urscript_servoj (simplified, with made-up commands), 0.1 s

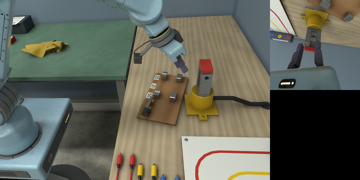R joints -4 22 15 102 -37 37 4, 611 120 991, 47 -2 -88, -34 92 -20, 31. Torso joints 437. Base. Camera 561 -437 1365, -12 76 -64, 99 9 -9
servoj([-0.0686, 0.3916, 0.2551, 1.7848, -0.6411, 0.6421, 0.0709])
rq_move(143)
set_torso([0.437])
set_base([0.000, 0.000, 0.0000])

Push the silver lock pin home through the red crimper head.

servoj([-0.0217, 0.3689, 0.2959, 1.8557, -0.6528, 0.6424, -0.0807])
